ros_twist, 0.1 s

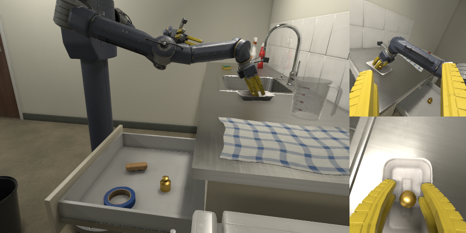R 901 -84 316, 48 9 -87, 18 -98 0, 45. L 553 70 554, 68 -73 -7, -65 -65 40, 110. Camera 699 -1206 586, -17 92 -35, 98 19 2

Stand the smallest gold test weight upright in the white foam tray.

right_twist: {linear: {x: -0.011, y: -0.002, z: 0.064}, angular: {x: 0.00, y: 0.00, z: 0.00}}
right_gripper: {position: 0.044}
left_twist: {linear: {x: 0.000, y: 0.000, z: 0.000}, angular: {x: 0.00, y: 0.00, z: 0.00}}
left_gripper: {position: 0.110}
